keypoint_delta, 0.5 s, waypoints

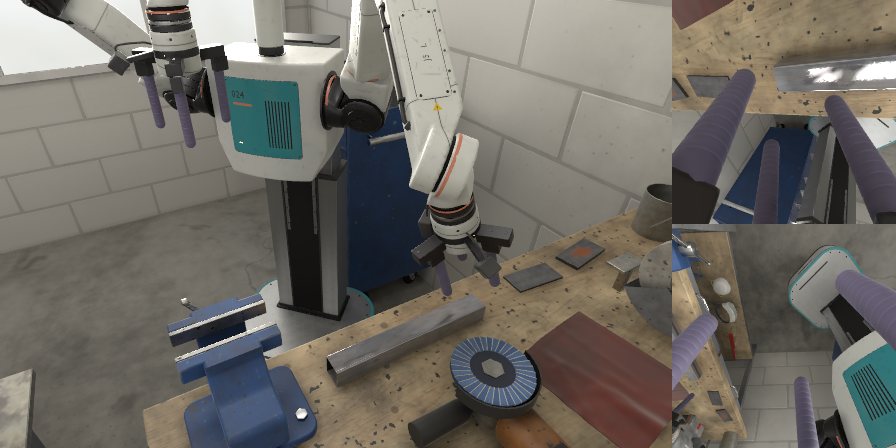R -254 278 714, 0 100 0, -95 0 30, 116. L 215 482 548, 32 93 16, -82 36 -44, 72. Camera 594, -1 57 82, 100 1 0

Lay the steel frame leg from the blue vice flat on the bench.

R500500499 L500476498502499502501497502
